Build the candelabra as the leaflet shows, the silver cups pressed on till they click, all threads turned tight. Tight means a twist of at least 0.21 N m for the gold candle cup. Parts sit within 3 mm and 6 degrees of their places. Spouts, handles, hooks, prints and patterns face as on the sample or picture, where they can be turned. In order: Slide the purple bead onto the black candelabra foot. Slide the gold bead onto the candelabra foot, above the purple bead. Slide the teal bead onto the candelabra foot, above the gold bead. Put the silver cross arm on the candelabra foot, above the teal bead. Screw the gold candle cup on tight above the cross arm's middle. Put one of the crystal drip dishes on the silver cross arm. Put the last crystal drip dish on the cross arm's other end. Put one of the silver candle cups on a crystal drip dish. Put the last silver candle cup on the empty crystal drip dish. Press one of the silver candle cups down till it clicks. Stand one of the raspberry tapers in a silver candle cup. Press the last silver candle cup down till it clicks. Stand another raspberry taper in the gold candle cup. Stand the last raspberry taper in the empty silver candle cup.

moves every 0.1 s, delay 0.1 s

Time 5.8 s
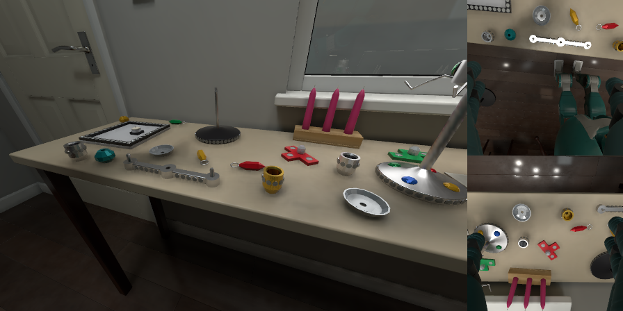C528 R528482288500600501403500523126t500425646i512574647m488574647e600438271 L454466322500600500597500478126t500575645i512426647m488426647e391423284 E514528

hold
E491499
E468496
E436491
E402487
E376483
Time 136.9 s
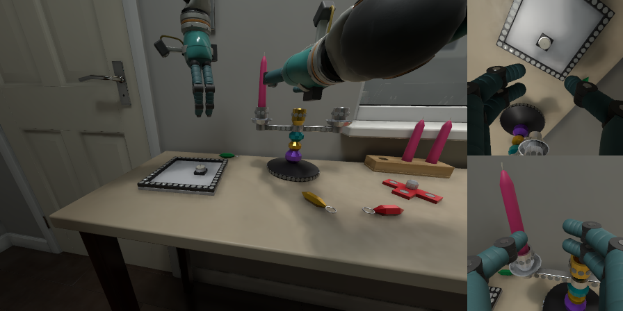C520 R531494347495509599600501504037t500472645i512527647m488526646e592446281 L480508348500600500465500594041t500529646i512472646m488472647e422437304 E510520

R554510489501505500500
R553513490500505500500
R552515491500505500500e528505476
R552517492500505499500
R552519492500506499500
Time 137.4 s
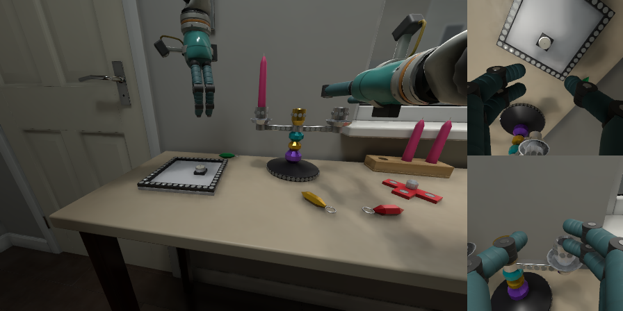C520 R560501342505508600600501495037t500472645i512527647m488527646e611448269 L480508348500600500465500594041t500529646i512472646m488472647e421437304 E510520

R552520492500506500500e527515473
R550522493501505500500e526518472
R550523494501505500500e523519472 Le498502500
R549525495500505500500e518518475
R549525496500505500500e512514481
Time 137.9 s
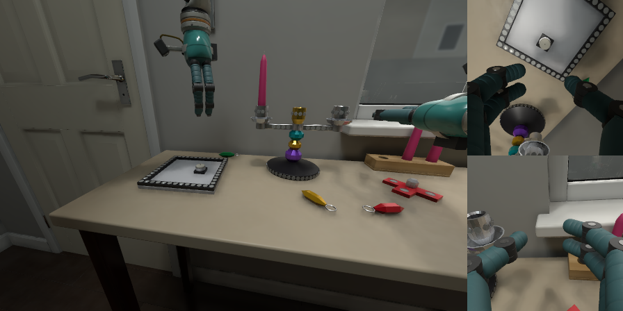C520 R588512338515507599599500485037t500472645i512527647m488527646e625456254 L480508348500600500465500594041t500529646i512472646m488472647e421438304 E510520

R548530497500505499500
R546528500500505499500e508515488
R540526502500505500500e505517493
R533522504500504500500e502514498
R521515507500503500500e499510503
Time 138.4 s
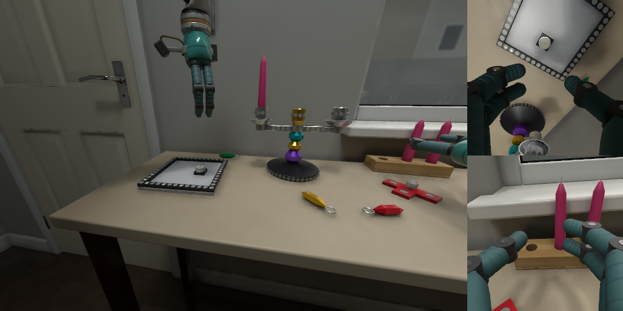C520 R612526338523507597597500477037t500472645i512527647m488527646e630464247 L480508348500600500465500594041t500529646i512472646m488472647e421438304 E510520

R512509508
R505504505
R502501502
hold
hold
R502501508t500503501i500495500m500497501
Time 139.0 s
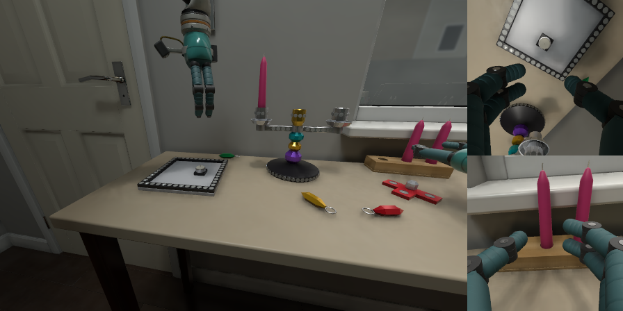C520 R617530340525507597597500475037t500472645i512527647m488527646e630467248 L480509348500600500465500594041t500529646i512472646m488472647e421438304 E510520

R504501517500501500500t500504501m500496501
R506502525t500505500i500495500m500495500
R506502527t500506500i500494500m500494500
R506502522t500506500i500495500m500494500
R504501515t500505500i500495500m500495500
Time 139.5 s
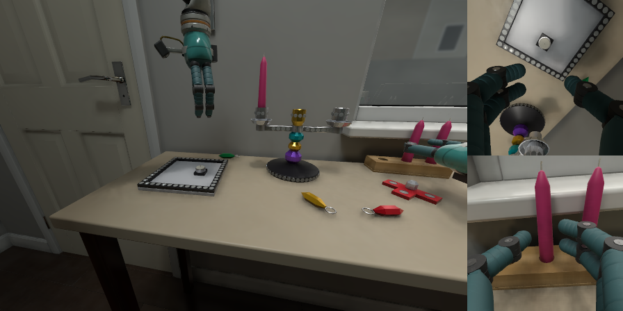C520 R619531350526507596597500474027t500477646i512521647m488522647e627469252 L480509348500600500465500594041t500529646i512472646m488472647e421438304 E510520

R502500507t500506500i500494500m500494500
Rt500506500i500494500m500494500
R500500500t500506500i500494500m500494500
Rt500504498i500496498m500497498
Rt500512494i500491496m500491496
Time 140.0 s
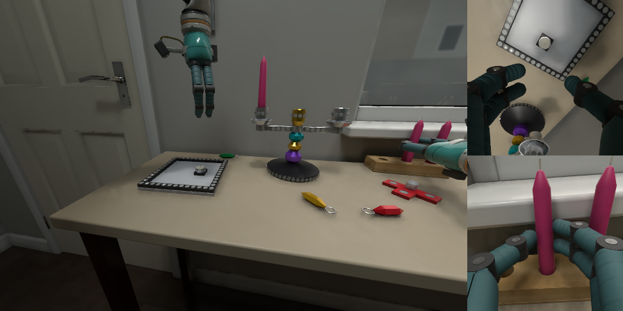C520 R620531354526507596597500474014t500484647i512515648m488515648e626470254 L480509348500600500465500594041t500529646i512472646m488472647e421438304 E510520

R500500500t500520490i500485493m500485493
R500500500501500500500t500522489i500484493m500484493
R500499499502500500500i500483493m500483493
R499498498503500499500
R500496498503500499500
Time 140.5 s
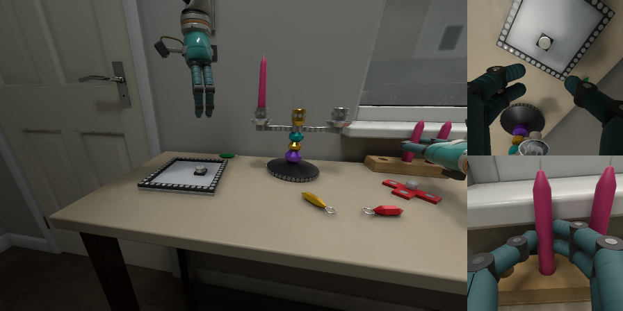C520 R620531354526505596597500474012t500485645i512514647m488514646e626471254 L480509348500600500465500594041t500529646i512472646m488472647e421438304 E510520

R500493499
R500489500
R500485500
R499478500e503483494
R496470501500499500500
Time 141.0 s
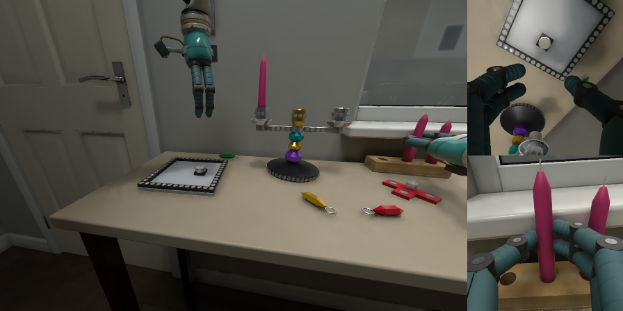C520 R620526353526503597597500474012t500485645i512514647m488514646e627469253 L480509348500600500465500594041t500529646i512472646m488472647e421438304 E510520

R484464502499499500500
R471460502499499500500
R462461502499498500500
R460464501498498500500
R459467502
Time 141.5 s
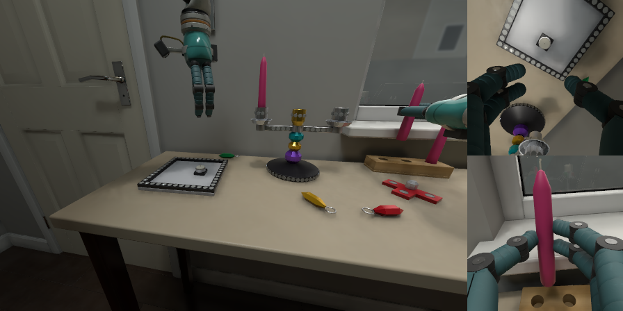C520 R609507354524504597597500476012t500485645i512514647m488514646e628458249 L480509348500600500465500594041t500529646i512472646m488472647e421438304 E510520

R457469502499499500500e490483512 Le500500500
R455472501499498500500e487483515
R454475501
R452478501500499500500
R451480501
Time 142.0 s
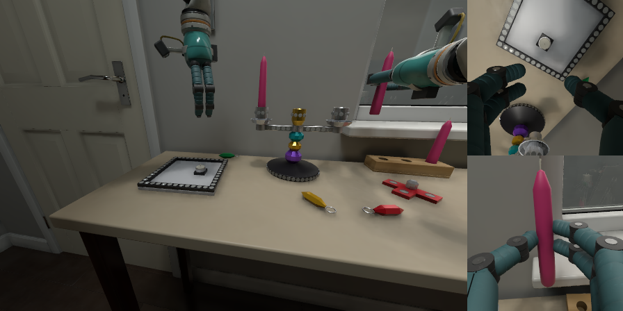C520 R586491354521507597598499479012t500485645i512514647m488514646e622449256 L480509348500600500465500594041t500529646i512472646m488472647e421438304 E510520

R450483500500498500500
R449486500
R449488500500498501500e468492528
R450492500
R456495500501499500500
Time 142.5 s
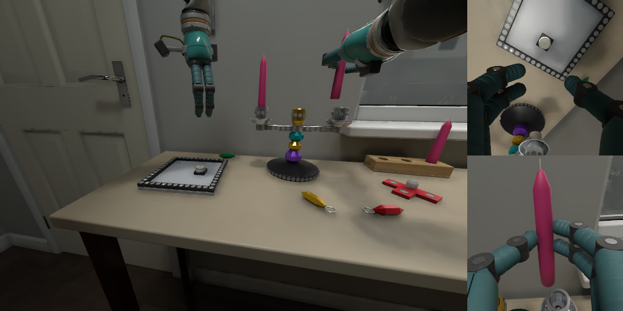C520 R559483354519507598598500481012t500485645i512514647m488514646e608445270 L480508348500600500465500594041t500529646i512472646m488472647e421438304 E510520

R464499500
R474501501500499500500
R483501500
R492500500
R498500500
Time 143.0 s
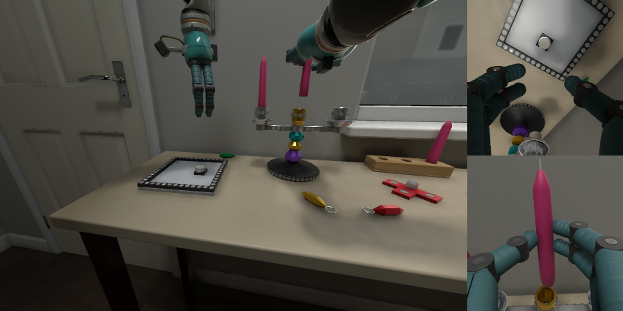C520 R541482354517507598598500483012t500485645i512514647m488514646e596445279 L480508348500600500465500594041t500529646i512472646m488472647e421438304 E510520

hold
hold
R500507499
R500513499501500500500
R500515499
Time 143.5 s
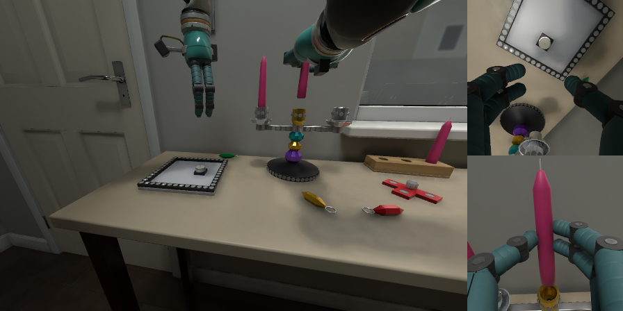C520 R541484353517507598598500483012t500485645i512514647m488514646e595446280 L480508348500600500465500594041t500529646i512472646m488472647e421438304 E510520

R500513499501500500500
R500510499
R500508499
R500507500
R500506500
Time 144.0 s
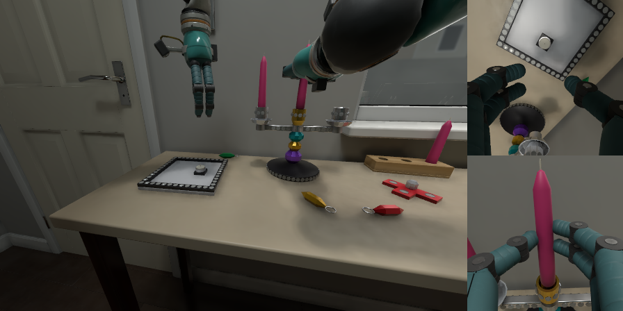C520 R541490353517505598598500483012t500485645i512514647m488514646e594451282 L480508348500600500465500594041t500529646i512472646m488472647e421438304 E510520

hold
hold
hold
R500501500t500526487i500478490m500479491
R500503500t500527485i500477489m500478490
R500506500
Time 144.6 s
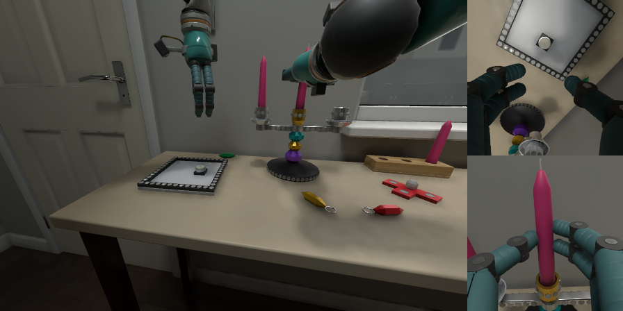C520 R540491353517505598598500483011t500486645i512514647m488514646e594452282 L480508348500600500465500594041t500529646i512472646m488472647e421438304 E510520

R500508500t500527485
R500510500
R500510500
R501510500
R501510500
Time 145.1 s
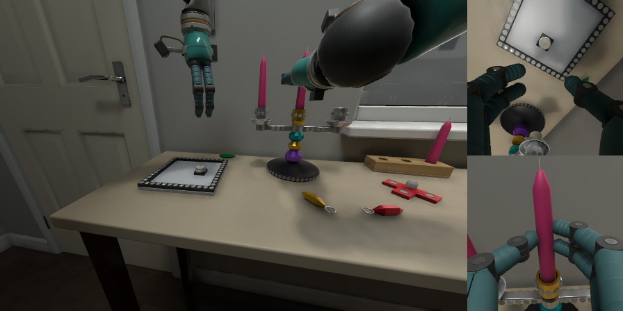C520 R540493353517504598598500483011t500486645i512514646m488514646e593453283 L480509348500600500465500594041t500529646i512472646m488472647e421438304 E510520

R500511500
R500511500
R501511500
R501511499
R500510499
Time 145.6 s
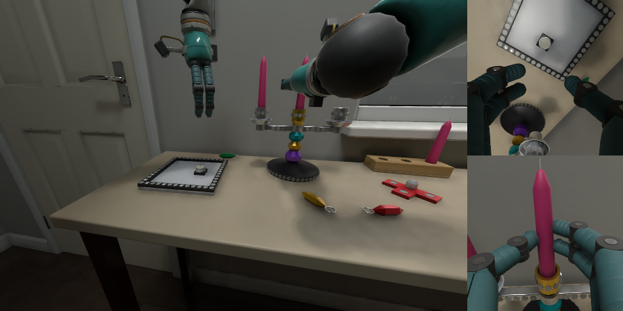C520 R540496353517504598598500483011t500486645i512514646m488514646e593455283 L480508348500600500465500594041t500529646i512472646m488472647e421438304 E510520

R500500501500500500500
R500500500499500500500
hold
hold
hold
hold
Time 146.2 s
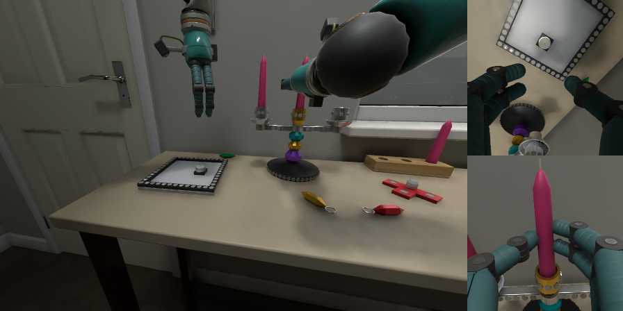C520 R540495353517504598598500483011t500486645i512514646m488514646e593455283 L480508348500600500465500594041t500529646i512472646m488472647e421438304 E510520

R500501499499500500500t500521490i500482492m500483493
Rt500507497i500494498m500494498
Rt500499500i500501500m500501500
Rt500498500i500502500m500502500
Rt500497500i500503500m500503500
R500500498t500496500i500504500m500504500
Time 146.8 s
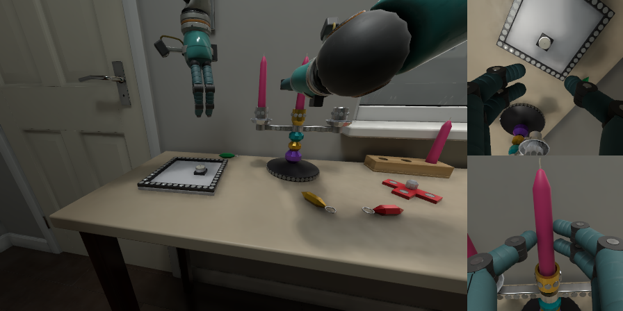C520 R540496353517505598598500483016t500483645i512516647m488516647e593455283 L480508348500600500465500594041t500529646i512472646m488472647e421438304 E510520

R499499491t500495500i500505500m500505500
R498498484m500503500
R501498483t500492500i500508500m500508500
R509499485500501500500
R524500488500503500500m500505500
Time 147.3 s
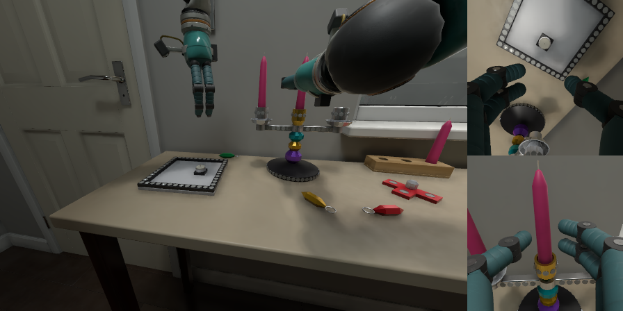C520 R541495347517505598598500483031t500475645i512523647m488523647e594455283 L480508348500600500465500594041t500529646i512472646m488472647e421438304 E510520

R539503491500504500500
R549506493500505500500
R553509494500506500500
R553511495500506500500
R553515496500505500500
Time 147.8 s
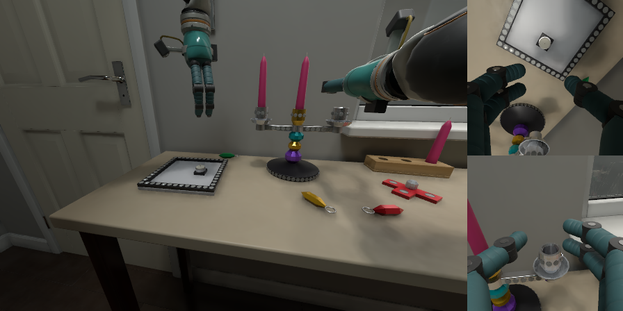C520 R564498342526505596597500474037t500472645i512527647m488527647e608454273 L480508348500600500465500594041t500529646i512472646m488472647e421438304 E510520

R552517496500505500500
R552519496500506500500e520503478
R551521496499506500500
R550523497499506500500
R550525497500506500500
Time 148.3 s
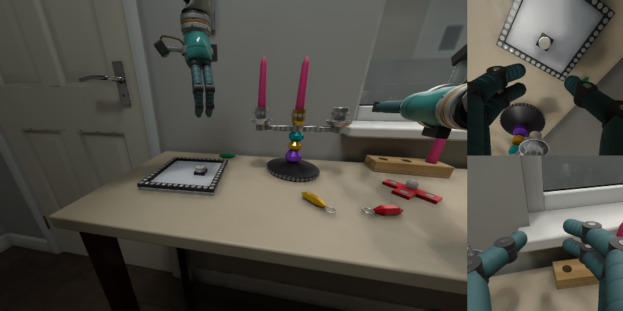C520 R592508340535506593593500464038t500472645i512527647m488527647e621456260 L480508348500600500465500594041t500529646i512472646m488472647e421438304 E510520

R549526497500505499500
R548528497499505500500
R545529497499506500500
R539528497500505500500e501511500
R532524498500504500500e501510500
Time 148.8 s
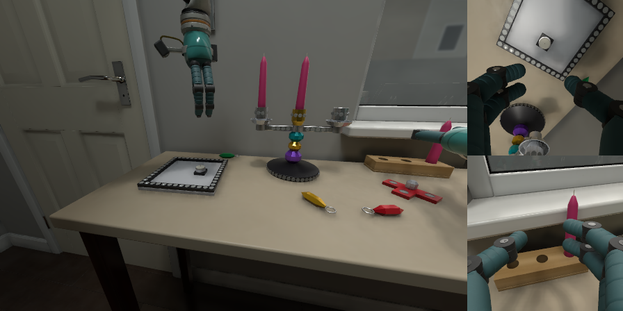C520 R618523339545506589589500455038t500472645i512527647m488527647e626462253 L480508348500600500465500594041t500529646i512472646m488472647e421438304 E510520

R522517499500503500500e500508501
R514512498
R506506499500501500500
hold
hold
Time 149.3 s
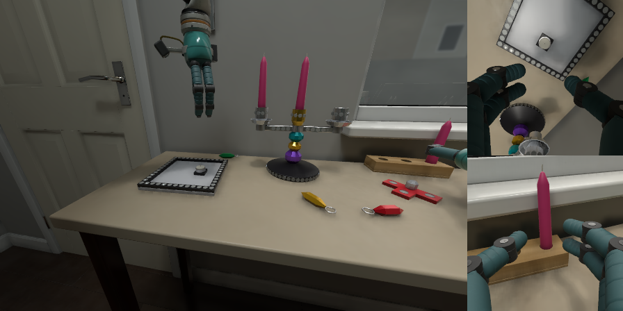C520 R626530338548506587588500452038t500472645i512527647m488527647e626466253 L480509348500600500465500594041t500529646i512472646m488472647e421438304 E510520

hold
R504500508t500505500i500494500m500494500
R508500516
R511501523t500505500i500494500
R513502525500500501500i500498499m500498499
R511502521t500509498i500493498m500493498
